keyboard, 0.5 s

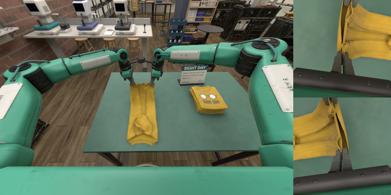R 31 459 529, -24 97 -4, 0 4 100, 4. L -92 459 526, 24 97 -4, 0 -4 -100, 5. Base. Head 0 49. Camera 580, 0 75 66, 100 0 0

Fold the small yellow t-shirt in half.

R> r17 s20 i2 x1 L> r17 s21 i2 x2
